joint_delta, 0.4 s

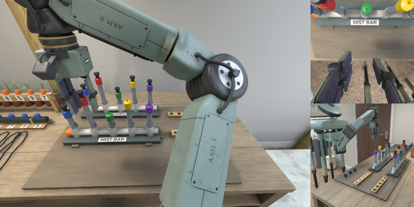R joints 31 121 -54 101 -50 113 -93, 531 196 276, 1 0 -100, 3 -100 0, 39. Torso joints 598. Base. Head 0 35. Camera 244 0 485, 82 0 -58, 0 -100 0

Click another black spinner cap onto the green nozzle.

R705427586619533527429500 B500500500 E501499
